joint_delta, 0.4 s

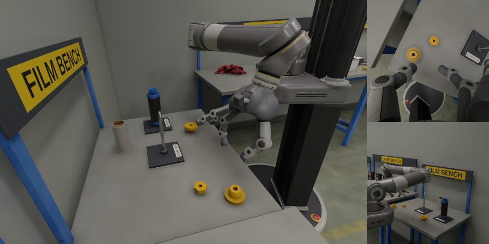R joints -6 80 95 117 -138 116 130, 339 460 144, 33 12 -94, 67 -72 15, 50, tips 0 -38 176, 30 124 158, 0 35 178, -30 124 158. Torso joints 745. Base. Camera 428 913 462, 10 -88 -47, -99 -9 -5

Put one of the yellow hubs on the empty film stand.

R460563475483415477599501t500500500i500501499m500501500r500501499 T502 B500500500
